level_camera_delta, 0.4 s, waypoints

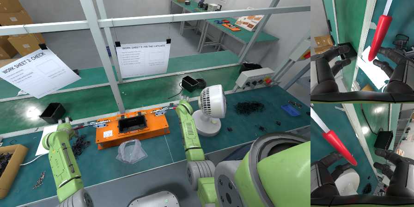R 208 689 593, 20 64 74, 16 -77 62, 56, tips 18 -36 136, 18 36 136, -18 36 136, -18 -36 136. L -543 690 407, -38 64 67, 31 77 -56, 55, tips 18 36 136, 18 -36 135, -18 -36 136, -18 35 136. Base. Head -14 49. Camera 1541, 0 75 66, 100 0 0

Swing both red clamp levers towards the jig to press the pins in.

R503482513500500500499t500501500i500500500m500500500r500500500 L495482512500500500499i500500500m500500500r500500500 B500500500
